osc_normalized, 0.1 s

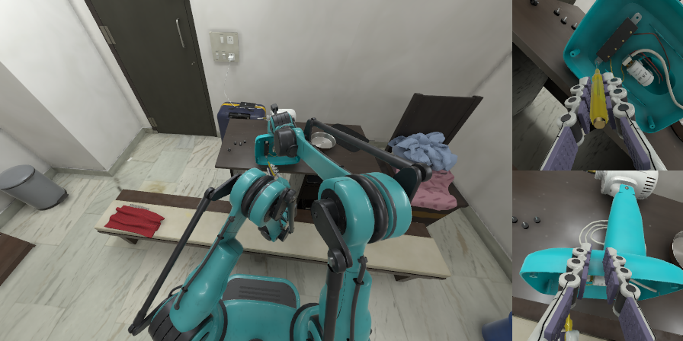R 769 -20 213, 72 4 -69, 7 -100 1, 17. L 648 -15 68, 94 28 -19, 32 -55 77, 14. Camera 51 7 766, 64 6 -77, 9 -100 0

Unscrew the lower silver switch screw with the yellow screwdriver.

[0.000, 0.000, 0.000, 0.000, 0.000, 0.000, 0.70, -0.002, 0.002, -0.004, 0.315, 0.098, -0.072, 1.00]
